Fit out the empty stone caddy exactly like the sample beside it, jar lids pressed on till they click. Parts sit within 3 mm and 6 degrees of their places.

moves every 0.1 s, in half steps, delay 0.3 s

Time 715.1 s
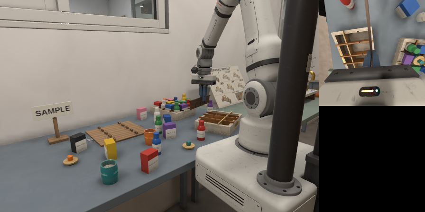C515 R557560499497600497419499558004e573440433

R534546514
R510538505
R500522500
hold
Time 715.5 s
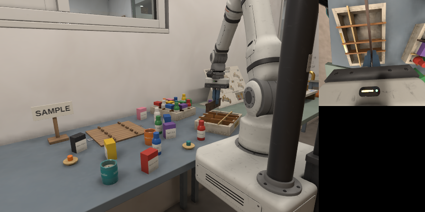C515 R570567503496600496417499556004e577442439

hold
hold
hold
R499500498498500501500
R498502497
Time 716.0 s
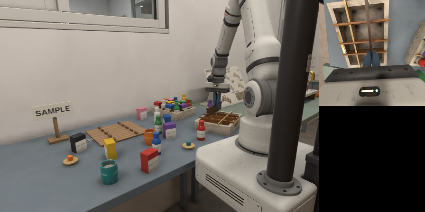C515 R571571504497600496417499556004e577444444

R498506497
R498510497
R498510497
R499510498
R500510500
